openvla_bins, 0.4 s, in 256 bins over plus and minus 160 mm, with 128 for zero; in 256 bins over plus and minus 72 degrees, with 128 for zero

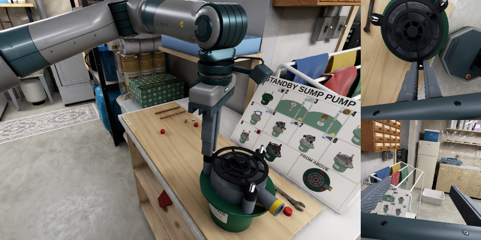R 235 -61 8, 74 -28 61, 66 40 -63, 128. L 68 66 450, 1 86 50, -52 43 -74, 12. Base. Camera 491, -1 -87 -50

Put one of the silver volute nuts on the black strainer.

128 128 128 128 128 128 255 128 127 128 129 201 170 0 128 128 128
